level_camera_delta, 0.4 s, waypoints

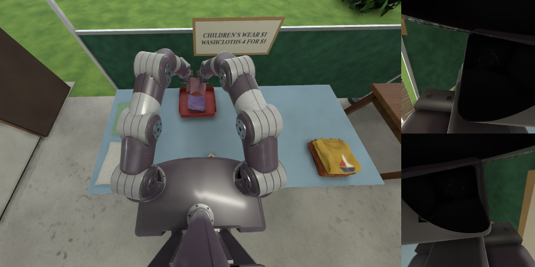R 8 632 674, -14 81 57, -2 -58 81, 9. L -85 629 672, 0 82 58, 2 58 -81, 7. Base. Camera 843, 0 91 42, 100 0 0

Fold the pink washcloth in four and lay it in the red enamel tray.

R500500500500500500496 L500500500500500500499
